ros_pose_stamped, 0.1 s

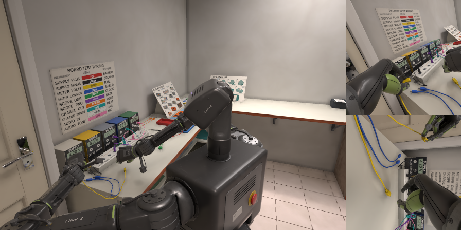R 639 -49 56, 62 -34 -70, 55 83 8, 12, tips 14 28 124, 15 67 126, 6 44 74, -10 40 66, -21 39 60. L 627 159 128, 46 -45 -76, -82 11 -56, 1, tips 16 -35 124, 16 -58 125, 7 -45 64, -10 -43 57, -22 -42 51. Base. Camera -286 483 665, 68 -66 -32, -71 -71 -2
right_pose: {position: {x: 0.6389, y: -0.0493, z: 0.0563}, orientation: {x: 0.280, y: 0.879, z: -0.074, w: 0.379}}
right_gripper: {position: 0.0119}
right_thumb: {thumb_x: 0.0145, thumb_y: 0.0283, thumb_z: 0.1239}
right_index: {index_x: 0.0155, index_y: 0.0669, index_z: 0.1261}
right_middle: {middle_x: 0.0063, middle_y: 0.0436, middle_z: 0.0743}
right_ring: {ring_x: -0.0095, ring_y: 0.0396, ring_z: 0.0655}
right_little: {little_x: -0.0212, little_y: 0.0390, little_z: 0.0597}
left_pose: {position: {x: 0.6266, y: 0.1586, z: 0.1278}, orientation: {x: -0.574, y: 0.744, z: -0.340, w: 0.050}}
left_gripper: {position: 0.0014}
left_thumb: {thumb_x: 0.0158, thumb_y: -0.0348, thumb_z: 0.1244}
left_index: {index_x: 0.0159, index_y: -0.0575, index_z: 0.1251}
left_middle: {middle_x: 0.0068, middle_y: -0.0449, middle_z: 0.0640}
left_ring: {ring_x: -0.0098, ring_y: -0.0426, ring_z: 0.0571}
left_little: {little_x: -0.0219, little_y: -0.0420, little_z: 0.0512}
base: {forward: 0.0000, left: 0.0000, turn_left: 0.000}

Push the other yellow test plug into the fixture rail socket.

right_pose: {position: {x: 0.6342, y: -0.0447, z: 0.0329}, orientation: {x: 0.277, y: 0.878, z: -0.072, w: 0.385}}
right_gripper: {position: 0.0116}
right_thumb: {thumb_x: 0.0144, thumb_y: 0.0285, thumb_z: 0.1239}
right_index: {index_x: 0.0157, index_y: 0.0673, index_z: 0.1263}
right_middle: {middle_x: 0.0062, middle_y: 0.0437, middle_z: 0.0740}
right_ring: {ring_x: -0.0096, ring_y: 0.0400, ring_z: 0.0650}
right_little: {little_x: -0.0210, little_y: 0.0390, little_z: 0.0597}
left_pose: {position: {x: 0.6267, y: 0.1586, z: 0.1279}, orientation: {x: -0.574, y: 0.744, z: -0.340, w: 0.050}}
left_gripper: {position: 0.0004}
left_thumb: {thumb_x: 0.0160, thumb_y: -0.0419, thumb_z: 0.1225}
left_index: {index_x: 0.0167, index_y: -0.0510, index_z: 0.1230}
left_middle: {middle_x: 0.0067, middle_y: -0.0450, middle_z: 0.0633}
left_ring: {ring_x: -0.0099, ring_y: -0.0427, ring_z: 0.0573}
left_little: {little_x: -0.0216, little_y: -0.0420, little_z: 0.0512}
base: {forward: 0.0000, left: 0.0002, turn_left: 0.000}
